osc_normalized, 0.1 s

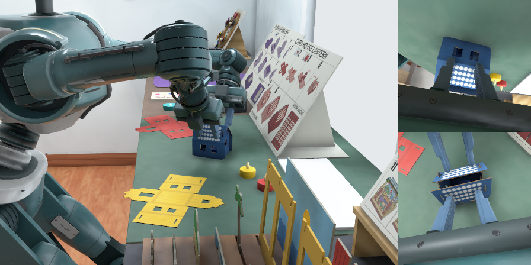R 400 39 73, 27 57 -77, 91 -42 0, 35. L 434 111 58, -26 -57 -78, 91 -41 0, 34. Base. Camera 295 -1165 462, 7 95 -31, 100 -7 0

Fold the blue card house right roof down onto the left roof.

[0.004, 0.005, -0.032, -0.007, -0.001, 0.000, 0.37, -0.007, -0.011, -0.006, 0.000, 0.000, 0.000, 0.37, 0.000, 0.000, 0.000]
